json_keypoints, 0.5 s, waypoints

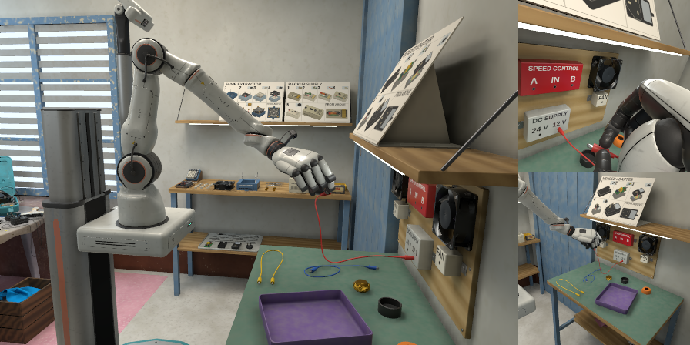R 661 -25 1048, 53 0 -85, 53 -78 33, 0, tips 24 53 155, 26 78 157, 9 64 89, -15 61 80, -32 59 72. Base. Camera 610 -1060 1297, -14 97 -18, 99 15 1
{"arm": {"points": [597.3, -25.7, 1149.9, 655.9, -17.4, 1045.0, 666.5, -33.0, 1051.6], "thumb": [23.7, 52.8, 155.0], "index": [26.0, 77.8, 157.3], "middle": [9.4, 63.7, 88.9], "ring": [-14.8, 61.4, 79.6], "little": [-31.5, 59.3, 72.2]}, "base": [0.0, 0.0, 0.000]}

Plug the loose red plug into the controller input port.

{"arm": {"points": [714.5, -12.4, 1133.7, 780.8, -50.3, 1040.6, 784.2, -66.5, 1051.8], "thumb": [27.9, 74.9, 142.5], "index": [31.0, 55.8, 142.4], "middle": [9.4, 63.8, 89.2], "ring": [-15.1, 61.7, 79.4], "little": [-31.0, 59.2, 72.4]}, "base": [0.2, 0.0, 0.000]}
